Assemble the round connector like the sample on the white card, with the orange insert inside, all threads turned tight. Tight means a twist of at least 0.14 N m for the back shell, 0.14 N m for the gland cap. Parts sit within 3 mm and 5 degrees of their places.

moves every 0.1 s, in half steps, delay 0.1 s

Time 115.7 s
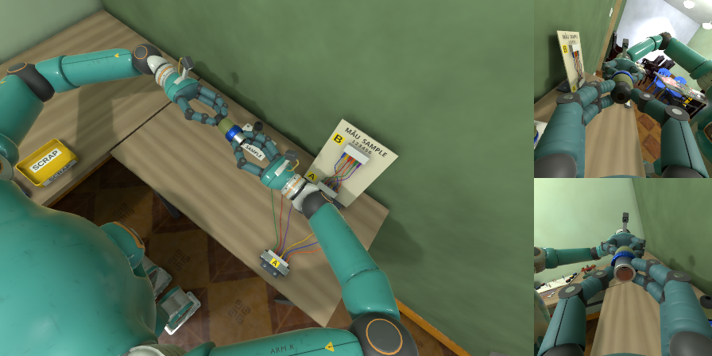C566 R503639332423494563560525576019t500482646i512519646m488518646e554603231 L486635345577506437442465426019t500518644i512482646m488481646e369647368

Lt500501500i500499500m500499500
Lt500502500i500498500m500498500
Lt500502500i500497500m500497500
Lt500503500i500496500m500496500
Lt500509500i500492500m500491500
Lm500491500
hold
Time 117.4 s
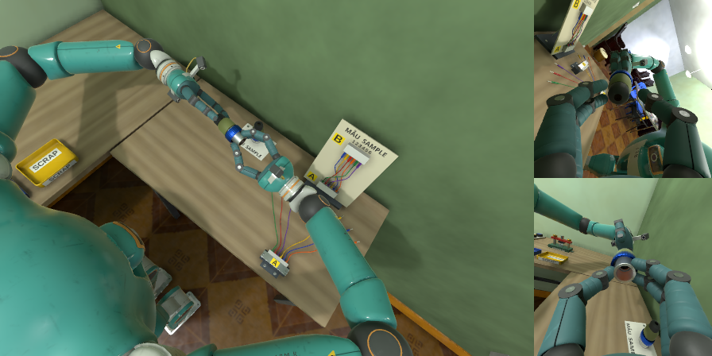C566 R503639332425492566561452563019t500482646i512519646m488518646e555609228 L487634346575510434477412460042t500530646i512471646m488471647e370636371

R501498502587514426500 L501500504419490572500
R501498502587512423500 L500500503418488573500e501460504
R503498500587512423500 L500500500418488573500
R501498502585514424500 L500502500418488573500
R501498502585514424500e501526489 L500502500418488573500
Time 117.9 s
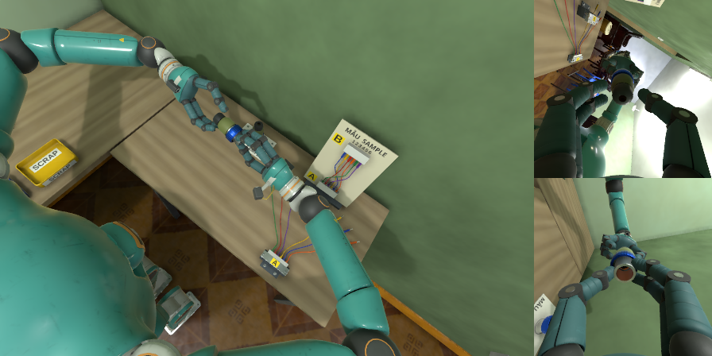C566 R504639332426489566507401492019t500482646i512519646m488518646e557618225 L487634346574510433542416534042t500530646i512471646m488471647e370626373

R500496500585512424500 L500500500419488572500
R500496500585512424500 L500502500421488574500e503462500
R500498500585514424500t500529485i500477490m500479491 L500502500419488575500
R502496499585514424500 L500500500418488573500
R500498497585514424500 L498502501419488572500
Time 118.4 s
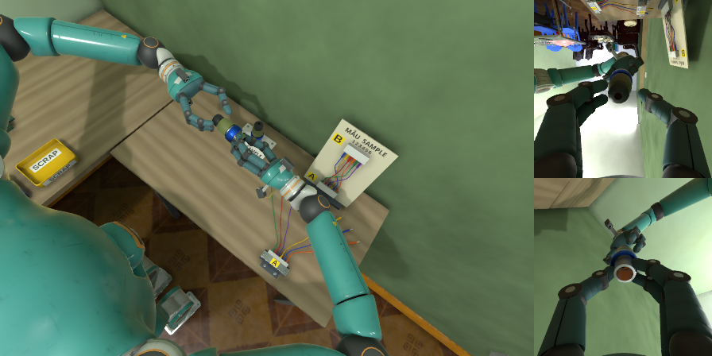C566 R504639333426490567444455430019t500482646i512519646m488518646e557626222 L487635346574510433567504574042t500530646i512471646m488471647e371617373

R499498498584514425500e497532492 L497502500421488574500
R499498498584512425500 L499502498421488574500
R498496497576510435500 L499500498430488563500e506470498
R499500498562510446500 L499500498440490553500
R499500498544508462500 L499500498457494536500
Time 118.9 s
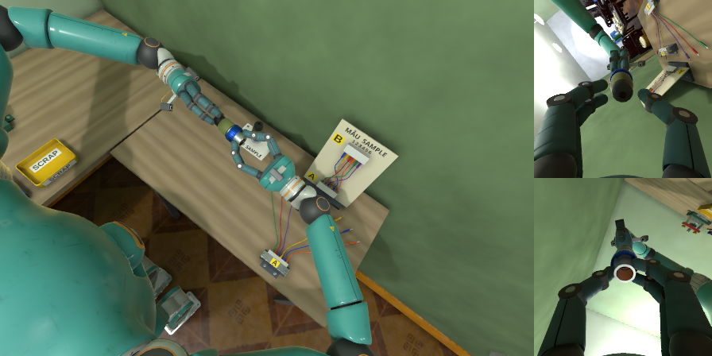C566 R504638332426489566440554441019t500482646i512519646m488518646e556636219 L487635346574511434527586544042t500530646i512471646m488471647e372610372

R499498498530504476500 L500500500473496524500
R500500500514502489500 L500500500489498512500
hold
L500500500500500500500
hold
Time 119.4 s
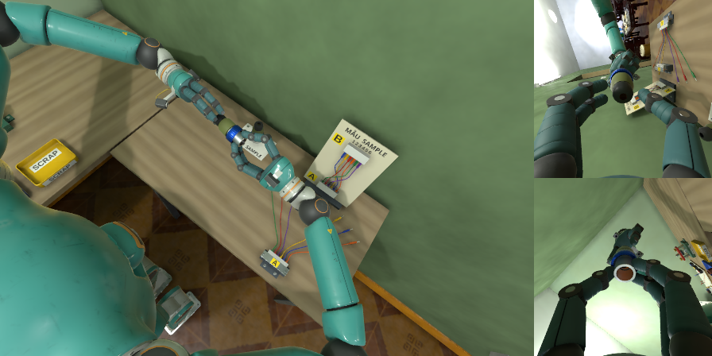C566 R504638332426489567452578460019t500482646i512519646m488518646e555640219 L487635346574511434507597524042t500530646i512471646m488471647e373608372

hold
L501502502498502497500t500495500i500503501m500504500
L502502503495504494500t500494500i500504501m500505500
L504502502495504494500t500494500i500505500m500505500
L503502500496504495500t500494500i500506500m500505500
Lt500494500i500506500m500505500
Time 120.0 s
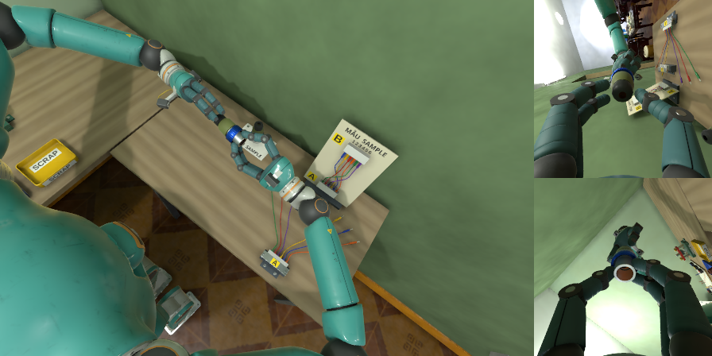C566 R504638332426489567452577459019t500482646i512519646m488518646e555640219 L487635347573507432511597521033t500524646i512474647m488475647e374610373

Lt500494500i500506500m500505500
Lt500494500i500506500m500505500
Lt500500499i500501500m500505500
Lt500493498i500506498m500504499
R498498501498500501500 L502500499502500499500t500482493i500514495m500512496
R498498501487500510500 L500500500510500490500t500472486i500521491m500518492
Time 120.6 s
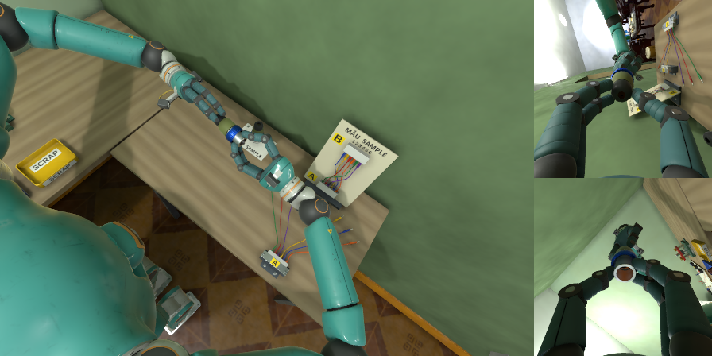C566 R504638332426489567452577459019t500482646i512519646m488518646e555640219 L487636347572505431512597520023t500520646i512479647m488481647e375611373

R500500500475498520500 L500500500522502480500t500478490i500518494m500515494
R500500500459496535500 L503500500538504464500i500518493m500515494
R500500500446496548500e506466501 L503500500553504450500e498514501
R498500501435494557500 L501500502561504441500
R498502501427494563500 L500498500567506436500
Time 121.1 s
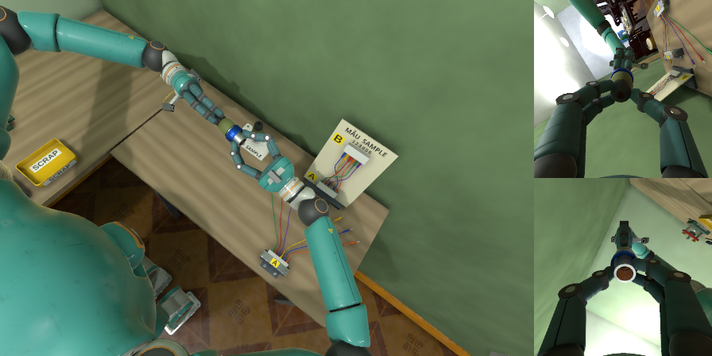C566 R504638332428490568436548440019t500482646i512519646m488518646e556635219 L488636347572505431536582544019t500517645i512480647m488482646e374613373

R498502501426492564500 L501500502570506434500
R500500500427492566500 L503498500572504433500
R500502500427492566500 L503498500570504434500e494520499
R497502500432492562500 L500498500567504439500
R497500500457494539500i500477491 L500500500541502462500t500478490i500519493m500517494
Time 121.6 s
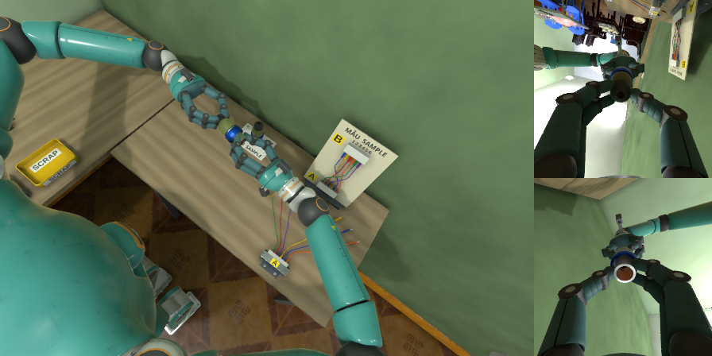C566 R504639332428494570438459433019t500482646i512519646m488518646e557625220 L488635347572505431569506572019t500517645i512480647m488482646e373620373

L501502502514500486500t500475488i500521492m500519493
L503500500t500473486i500524490m500521491
Lt500472485i500525490m500522491
R499498498498500501500 L500500500502500499500
R497498500489498512500 L500500500510500490500
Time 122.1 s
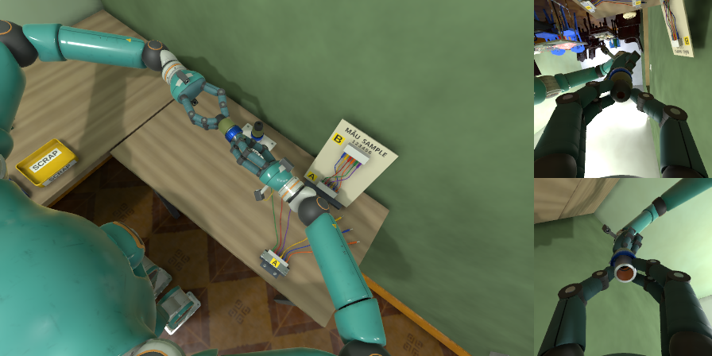C566 R504639332428494569449437442019t500482645i512519646m488518646e557622221 L488635347572505431568481571019t500517645i512480647m488482646e373622373

R497500500478498520500 L500498500519500479500
R497500500475498523500e499484506 L502500499524502476500
R497500500474496526500 L502500499525502477500
R497500500474496526500 L503500500524500478500
R497502500475498523500 L503500500523500477500
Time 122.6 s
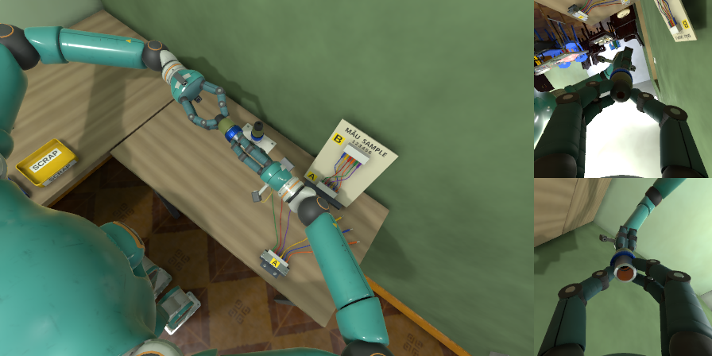C566 R504639332428495569462419455019t500483645i512520646m488518646e557619221 L488635347572505431564458564019t500517645i512480647m488482646e372624373

R497500500475498523500 L500498500523502477500
R497500500474496526500 L500498500523502477500
R497500500476496524500 L502498499523500477500
R497500500476498522500 L502500499523500477500
R497500500481498518500 L502500499518500483500
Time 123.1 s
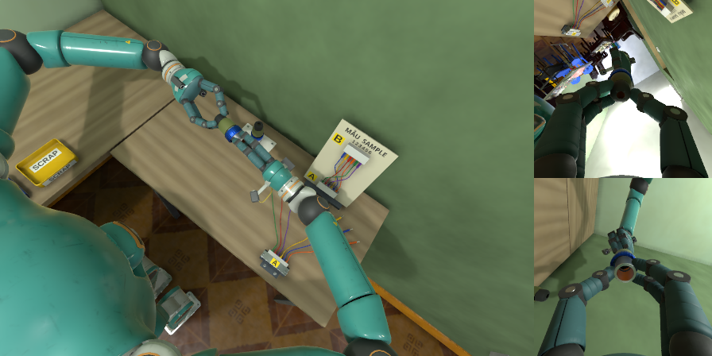C566 R504639332428495569483405476019t500483645i512520646m488518646e557617222 L488635347572505431553433551019t500517645i512480647m488482646e372628373

R500500500502500499500 L500500500498500501500
hold
hold
hold
hold
R499500498493500508500 L500500500507500492500t500473486i500524490m500521491
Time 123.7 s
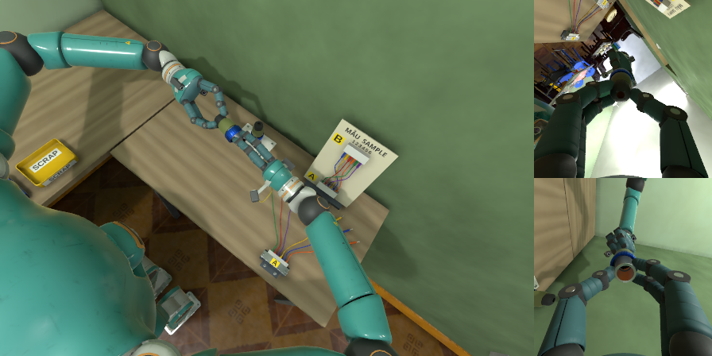C566 R504639332428496569486403479019t500483645i512520646m488518646e557616222 L488635347572505431551429549019t500517645i512480647m488482646e372628373

R499500498486498514500 L500500500514500486500t500479491i500519493m500516494
Lt500479490
L500498500505500496500t500476488i500522491m500518492
R500500500498500501500 Lt500473486i500524490m500520491
Lt500472485i500525490m500521491
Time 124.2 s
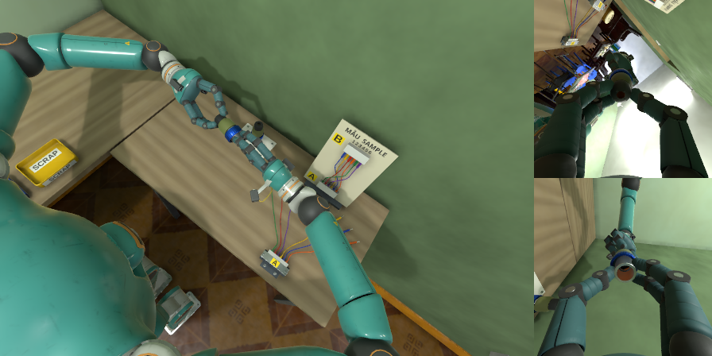C566 R504639332428496569492401485019t500483645i512520646m488518646e557616222 L488635347572505431547423544019t500517645i512480647m488482646e372629373

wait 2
Rt500515494i500488496m500488496
Rt500499500i500499500m500499500
Rt500499500i500501500m500501500
Rt500498500i500503500m500502500
Rt500498500i500504500m500503500
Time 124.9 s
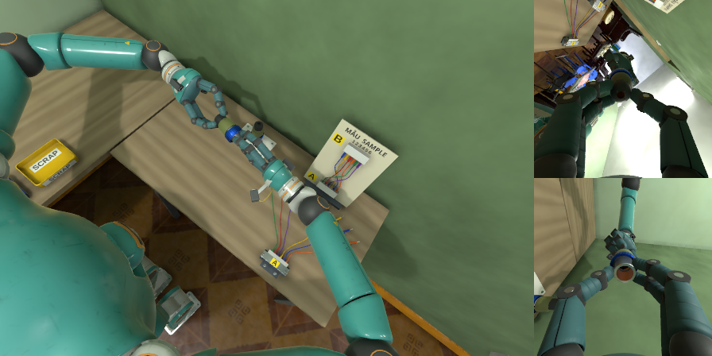C566 R504639332428496569492401486023t500480646i512520647m488520647e557616222 L488635347572505431547423543019t500517645i512480647m488482646e372629373

Rt500492500i500508500m500507500 Lt500477489i500521492m500517494
Rt500483499i500514500m500515500 Lt500480491i500518493m500514495
Rt500486500i500510500m500512500
Rt500492500 Lm500515494
Rt500498500i500502500
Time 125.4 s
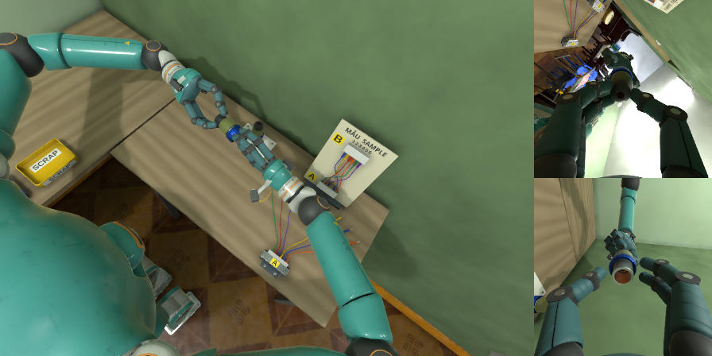C566 R504639332428496569492401486050t500466646i512533647m488533647e557616222 L488635347572505431546423543019t500517645i512480647m488482646e372629373

hold
hold
R502500499
R505500496
R505500496
hold
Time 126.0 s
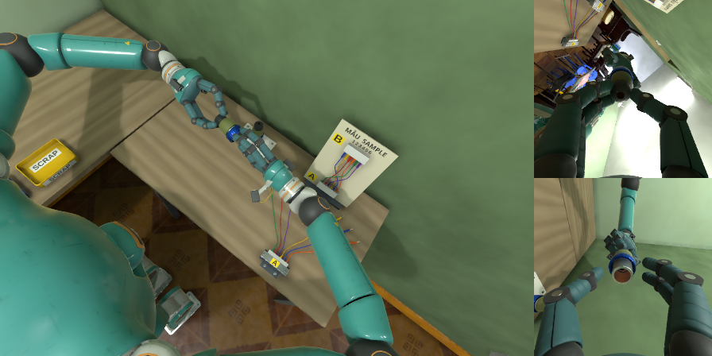C566 R504639331428496569492401486054t500464646i512534647m488535647e557615222 L488635347572505431546423543019t500517645i512480647m488482646e372629373

hold
R505502496t500497500i500504500m500503500
R510502490 L498500501
R521502481i500503500 L491500507501500502500
R527500473 L484502515504500505500
R535502467498500497500 L489516509514500514500
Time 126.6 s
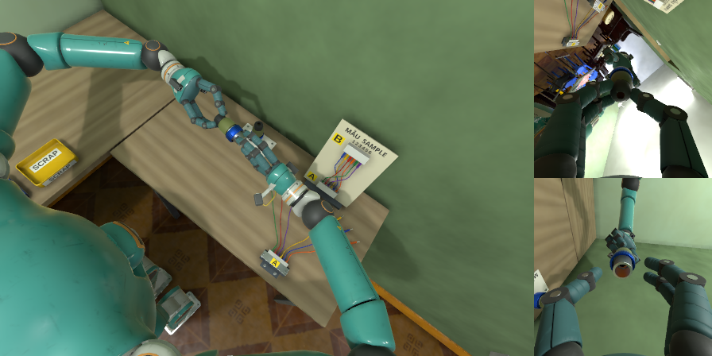C566 R507639329428496569492401486059t500461646i512538647m488537647e557615219 L487635347572506431547423543019t500517645i512480647m488482646e371629372

R540504463493500495500 L499532498524500527500t500479491i500520493m500517494
R544508465488500489500 L508534491531500532500t500476488i500522491m500519492
R542514469483500482500 L513532487532500533500t500473486i500524490m500521491
R535520477481500479500 L514528486532500533500t500472486i500525490m500522491
R532524485481500479500 L514526486532500533500
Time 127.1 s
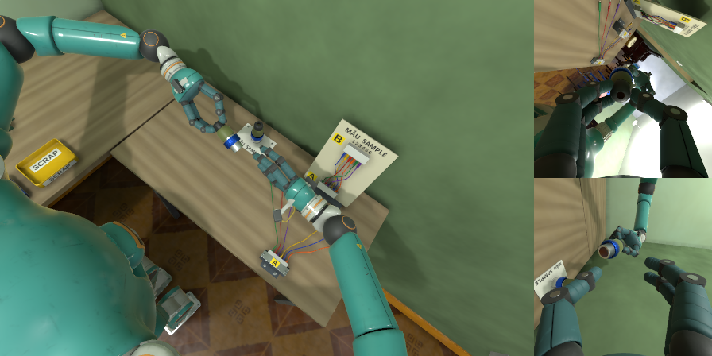C566 R517642320428508569484401494059t500461646i512538647m488538647e556609210 L487643347567537436564428526019t500517645i512480646m488482646e374618373

R528524490481500479500 L514524486532500533500e544442498
R527524492481500479500 L515524483531500532500e552440494
R525524493481500479500 L516524485531500532500
R525526496481500479500 L514524486532500533500
R525526496481500479500 L514524486532500533500
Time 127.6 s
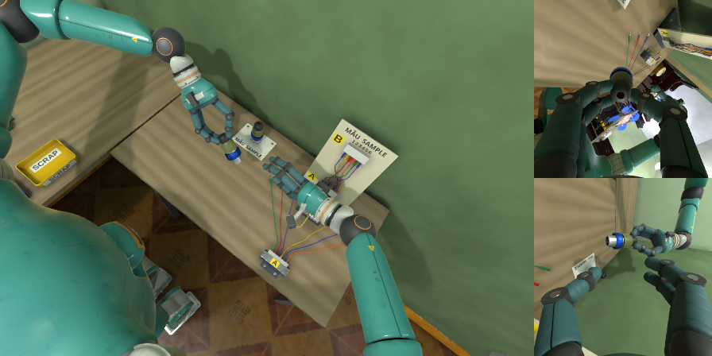C566 R525649316432534566465407512059t500461646i512538647m488538647e555602209 L491651343550572452584446507019t500517645i512480647m488482646e387602372

R525526493481500479500e494472518 L516524485532500533500
R525526493479500481500e494472515 L516526485532500533500
R525528493481500479500 L516528485531498532500
R529532492481500479500 L513532484531498532500
R532534492481500479500 L512540486531500532500
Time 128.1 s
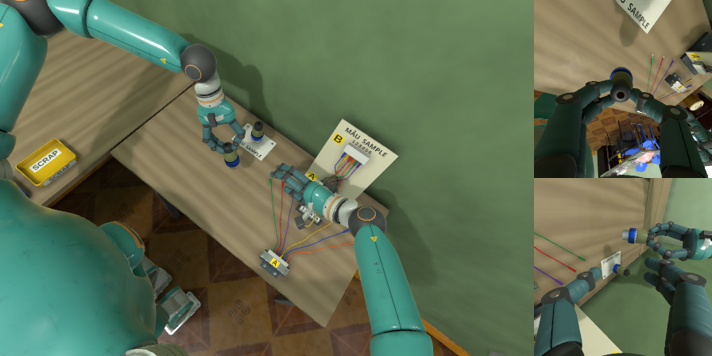C566 R533657314441557557449419528060t500461646i512538647m488538647e553596213 L494659340524595478597475496019t500517645i512480647m488482646e408591366

R528528493485500484500 L513542490528500529500
R522524495490500490500 L508544494523500523500
R513514497495500494500 L502538496513500513500
L500528497
R500500500 L500516500
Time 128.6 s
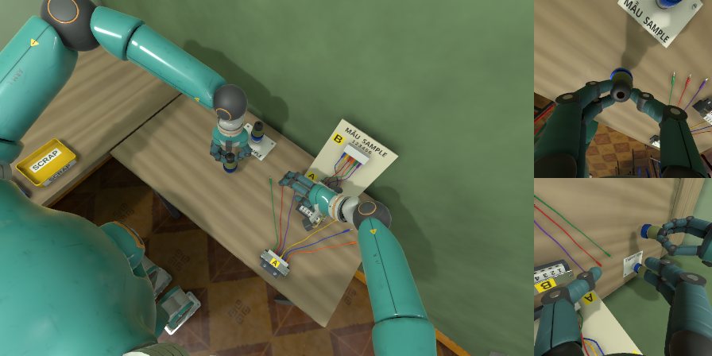C566 R540664312449570549439430537060t500461646i512538647m488538647e553594217 L496671338501600500600499493019t500517645i512480647m488482646e427590357

L500506500
hold
hold
hold
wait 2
L500500500501500502500
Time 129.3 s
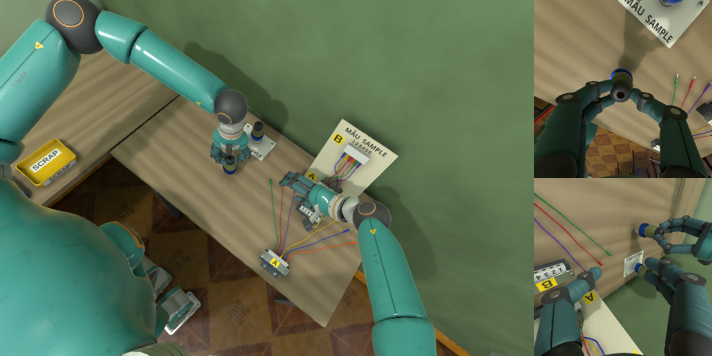C566 R540664312449571550439430537060t500461646i512538647m488538647e553594217 L496673338501600499600499493019t500517645i512480647m488482646e427592357

L500504500
L500506500501500502500e505498496
L500508500e508496494
L502506499501500502500e506498495
L502506499
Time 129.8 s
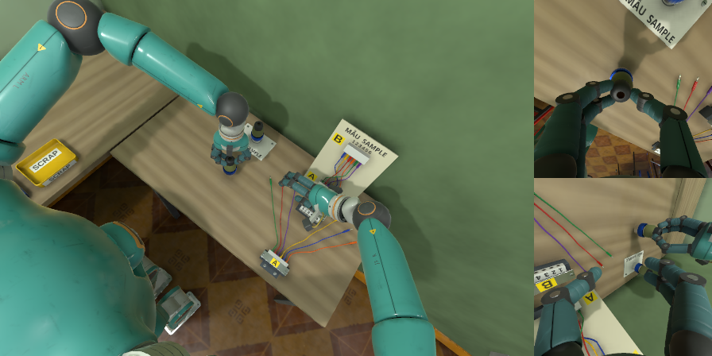C566 R540664313449571550439430537060t500461646i512538647m488538647e553594217 L496675338499600500600501493019t500517645i512480647m488482646e428591356

L500508500501500502500
L498506501
L497506500
L499506498
L500504500
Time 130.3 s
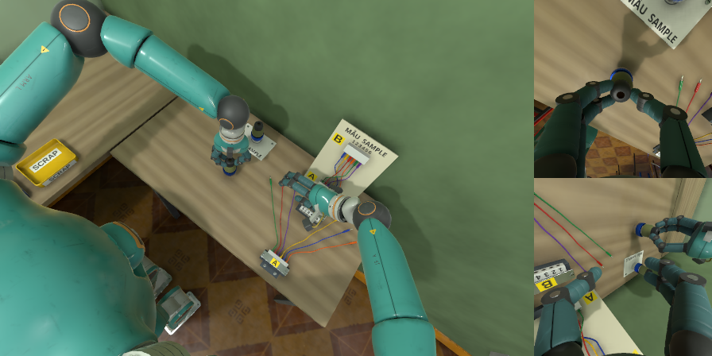C566 R540664312449571550439430537060t500461646i512538647m488538647e553594217 L496677338499600501600501493019t500517645i512480647m488482646e429592356

L500502500
L500502500
hold
L500500500
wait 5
Lt500474487i500524490m500521491
Lt500487495i500512497m500510497
Lt500501500i500500501m500500501
Lt500502500i500498500m500498500
Lt500502500i500498500m500498500
Lt500503499i500497499m500497499
Lt500510500i500492500m500491500
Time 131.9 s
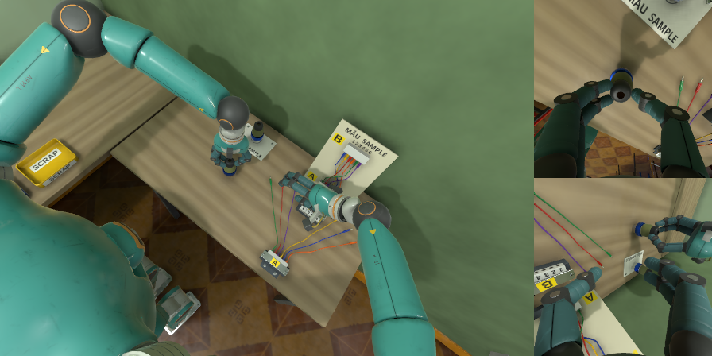C566 R540664312449571550439430537060t500461646i512538647m488538647e553594217 L496677338499600501600501493025t500520646i512477647m488479647e429592356

Lt500518500i500483499m500482499
Lt500516500i500486500m500485500
Li500492500
hold
hold
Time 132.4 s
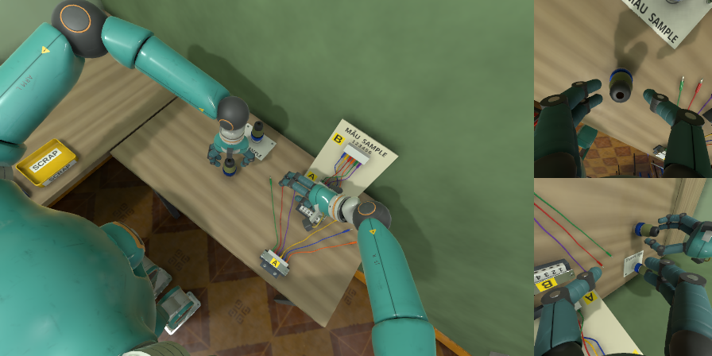C566 R540664312449571550439430537060t500461646i512538647m488538647e553594217 L496677338499600501600501493059t500538645i512462647m488462646e429592356

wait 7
L500494500
L500484500
L500466500
L500448500
L493432508496500495500
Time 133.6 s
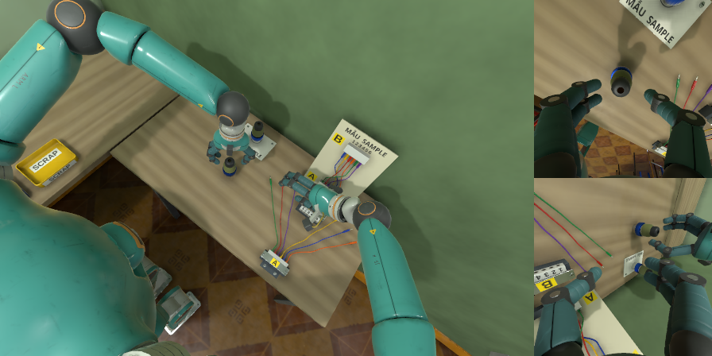C566 R540664312449571550439430537060t500461646i512538647m488538647e553594217 L496672338499600501600501493060t500539645i512462647m488462646e429591356

L483422521490500487500
L464442541483500478500
L445480562478502469500
L435508572475500466500
L436514574473500466500e362544541
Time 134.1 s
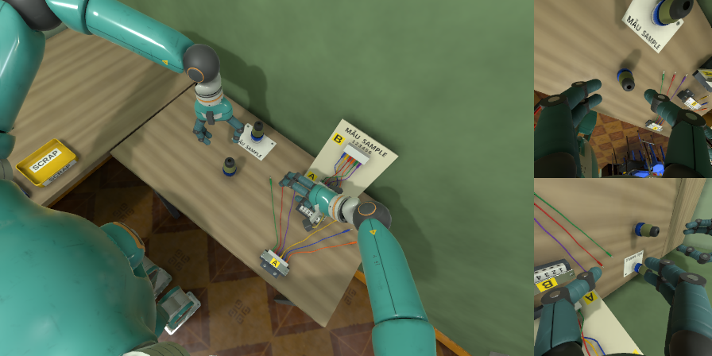C566 R540664312449570550439430537060t500461646i512538647m488538647e553594217 L487659348518598487598481494060t500539645i512462647m488462646e408587364

L436514571473500466500e368548526
L435514572474500464500e376552514
L435516575475500466500e391548505
L436516577477500467500
L443514566480500472500
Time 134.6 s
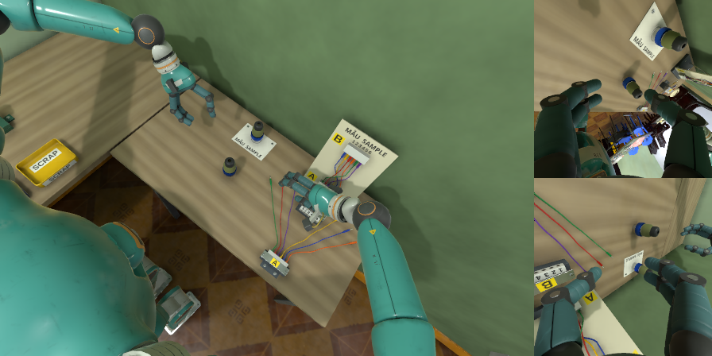C566 R540664312449571550439430537060t500461646i512538647m488538647e553594217 L470662368548581465587450503060t500539645i512462647m488462646e373600371

L456510551488502482500
L474506531494502489500
L488504514
hold
L500500500
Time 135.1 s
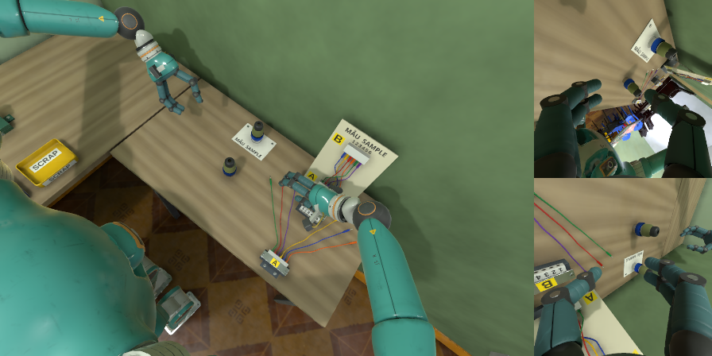C566 R540664312449571550439430537060t500461646i512538647m488538647e553594217 L462664378557571459579440507060t500539645i512462647m488462646e363607370

hold
hold
hold
L500500500
hold
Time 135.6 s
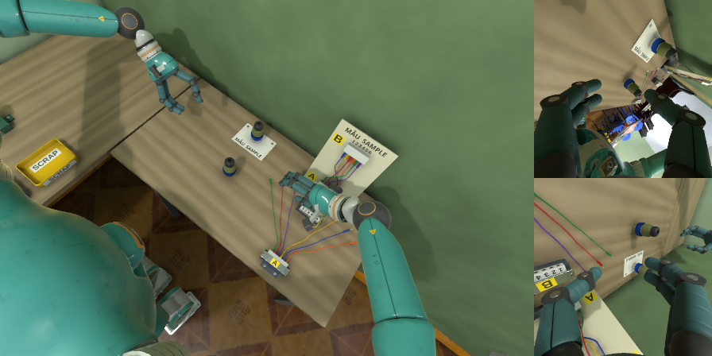C566 R540664312449571550439430537060t500461646i512538647m488538647e553594217 L462664378557571459580440507060t500539645i512462647m488462646e363607370

hold
hold
hold
hold
hold
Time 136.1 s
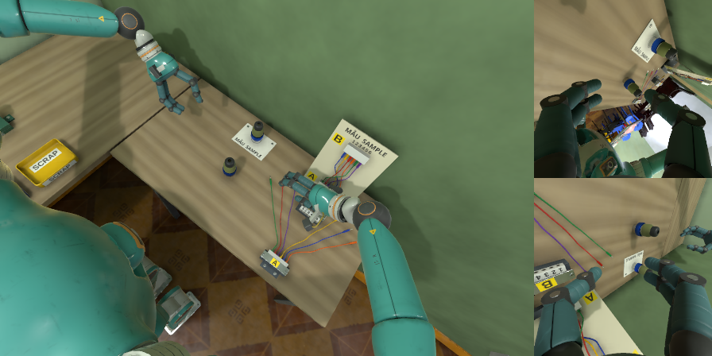C566 R540664312449571550439430537060t500461646i512538647m488538647e553594217 L462664378557571459580440507060t500539645i512462647m488462646e363607370

done
